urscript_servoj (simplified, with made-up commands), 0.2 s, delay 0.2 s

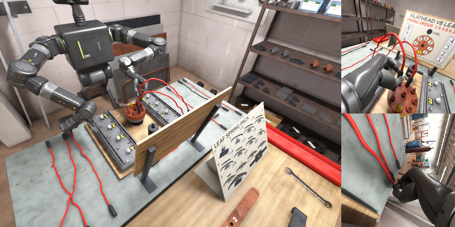R joints 94 32 -127 81 93 -108 120, 388 -331 45, -64 -3 -77, 5 -100 0, 3, tips 16 34 124, 16 59 125, 6 46 63, -10 43 56, -22 42 51. L joints 84 31 -95 114 16 -84 151, 555 49 205, 61 -49 -62, -70 -71 -13, 2, tips 17 -35 123, 16 -59 125, 7 -45 63, -10 -43 56, -22 -42 51. Torso joints 326. Base. Camera 1202 -326 764, -53 50 -68, 66 75 5
right: servoj([1.6488, 0.5664, -2.2111, 1.4187, 1.6227, -1.8844, 2.0875])
right: rq_move(247)
right: set_thumb([0.016, 0.034, 0.124])
right: set_index([0.016, 0.059, 0.125])
right: set_middle([0.006, 0.046, 0.063])
right: set_ring([-0.010, 0.043, 0.056])
right: set_little([-0.022, 0.042, 0.051])
left: servoj([1.4716, 0.5460, -1.6494, 1.9981, 0.2737, -1.4687, 2.6397])
left: rq_move(250)
left: set_thumb([0.017, -0.035, 0.123])
left: set_index([0.016, -0.059, 0.125])
left: set_middle([0.007, -0.045, 0.063])
left: set_ring([-0.010, -0.043, 0.056])
left: set_little([-0.022, -0.042, 0.051])
set_torso([0.326])
set_base([0.000, 0.000, 0.0000])

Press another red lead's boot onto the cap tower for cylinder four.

right: servoj([1.6494, 0.5671, -2.2110, 1.4205, 1.6227, -1.8845, 2.0888])
right: rq_move(255)
right: set_thumb([0.021, 0.069, 0.107])
right: set_index([0.023, 0.025, 0.107])
right: set_middle([0.006, 0.046, 0.062])
left: servoj([1.4523, 0.5027, -1.6697, 1.8939, 0.2506, -1.4059, 2.6453])
left: rq_move(255)
left: set_thumb([0.020, -0.066, 0.108])
left: set_index([0.023, -0.028, 0.107])
left: set_ring([-0.011, -0.042, 0.056])
left: set_little([-0.021, -0.041, 0.052])
set_base([0.000, 0.000, -0.0002])
